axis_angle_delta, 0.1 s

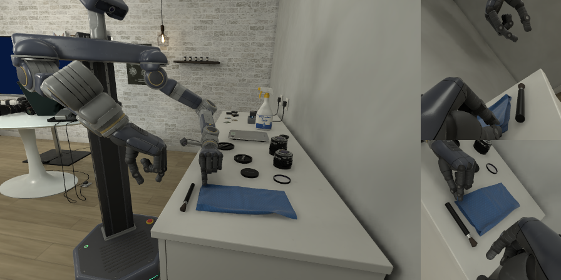R 620 -26 110, 0 0 -100, 31 95 0, 13, tips 15 27 124, 15 67 126, 7 44 74, -10 40 66, -22 39 60. L 573 164 18, 54 -38 -75, -62 43 -66, 0, tips 15 -41 125, 17 -51 126, 7 -45 63, -10 -43 56, -22 -42 51. Camera 1041 -164 346, -77 56 -31, 58 81 3

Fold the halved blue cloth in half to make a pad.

right gripper: 1.3; thumb: 0.0 0.0 0.0; index: 0.0 0.0 0.0; middle: 0.0 0.0 0.0; ring: 0.0 0.0 0.0; little: 0.1 0.0 -0.1
left position: 0.0 0.0 0.0; thumb: 0.0 0.7 -0.1; index: -0.2 -1.1 0.1; middle: -0.1 0.1 1.0; ring: 0.0 0.3 0.7; little: 0.1 0.1 0.6
